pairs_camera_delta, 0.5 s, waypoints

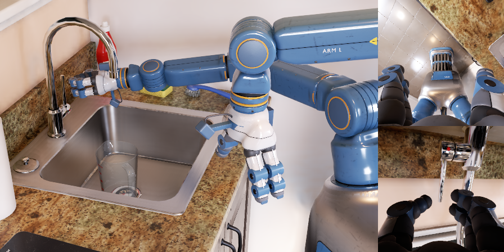R -314 -126 1674, -99 7 15, -10 47 -88, 29, tips 0 -27 116, 15 25 117, -15 26 117. L 93 69 978, -1 87 49, -47 -43 77, 115, tips 0 72 116, 15 -71 117, -15 -71 117. Camera 1766, 0 -87 -49

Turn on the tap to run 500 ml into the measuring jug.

R: position x=-46 y=+1 z=+4 rotation rx=+1.4 ry=+0.6 rz=+4.9 grip=-1 thumb thumb_x=+0 thumb_y=+0 thumb_z=+0 index index_x=+0 index_y=+1 index_z=-1 middle middle_x=+0 middle_y=-1 middle_z=+0 | L: position x=+0 y=+0 z=+0
